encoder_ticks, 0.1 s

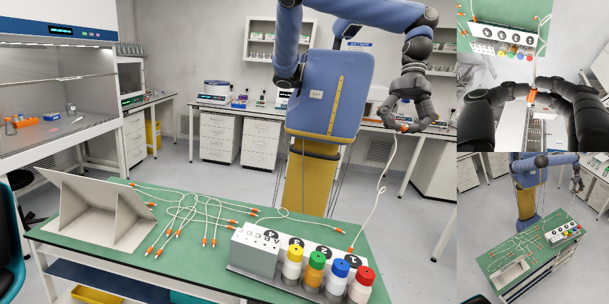R joints 126 -2 -99 104 -79 5 99, 684 238 525, 48 1 -88, -10 99 -5, 6, tips 0 -16 158, 15 12 160, -15 14 160. Torso joints 908. Base. Camera 1546 7 718, -86 -33 -38, -38 92 6
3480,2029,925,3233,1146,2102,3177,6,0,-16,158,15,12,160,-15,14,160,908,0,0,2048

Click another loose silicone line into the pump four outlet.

3537,2016,891,3215,1190,2143,3151,0,0,-1,150,15,0,154,-15,0,153,908,0,0,2048
